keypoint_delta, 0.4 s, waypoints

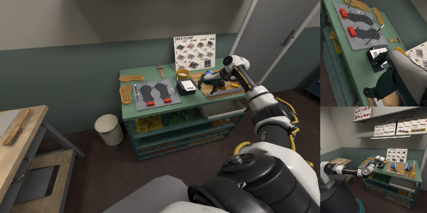R 301 478 599, 0 100 0, -80 0 59, 63, tips 15 8 124, 24 86 125, 6 86 125, -10 40 66, -21 39 60. Base. Head -30 45. Camera 601, 1 73 68, 100 -1 0

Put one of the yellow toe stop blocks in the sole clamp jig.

R500500499495499503503499498t500499500i500501500m500501500r500501500l500500500 B500488500 E501500
